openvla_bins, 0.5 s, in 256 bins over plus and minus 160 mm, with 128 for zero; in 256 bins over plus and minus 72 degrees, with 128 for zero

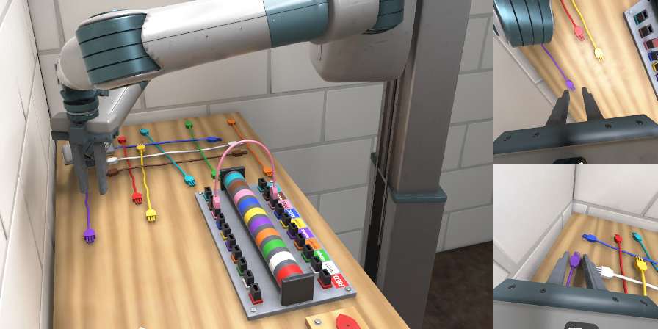R -467 -13 1516, -37 17 91, 89 -22 40, 35. L -336 49 1162, 0 90 44, 99 5 -11, 32. Base. Camera 710, -1 -89 -46

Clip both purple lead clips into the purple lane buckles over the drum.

128 129 128 128 128 128 70 128 128 128 128 128 128 64 128 128 128
